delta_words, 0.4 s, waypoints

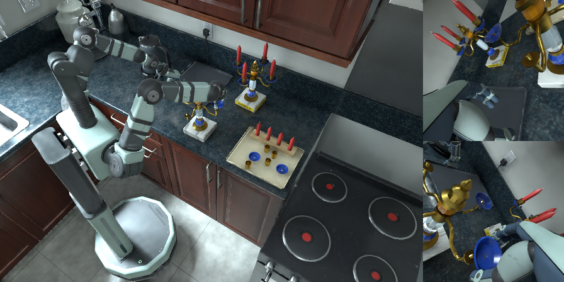R 16 963 981, 0 100 0, 23 0 97, 46, tips 13 9 105, 20 68 105, 5 67 105, -8 36 49. L -200 1023 1171, 0 100 1, -93 0 -36, 45, tips 13 -11 104, 20 -68 105, 5 -68 105, -8 -34 56. Base. Camera 1212, -1 78 62, 100 1 0

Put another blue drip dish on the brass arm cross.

R left 8 down 16 away 1 tipaway 0 close 15t500505500i499498500m500497500r500500500 L right 0 open 1t500500500i500500500m500500500r500500500 B500500500
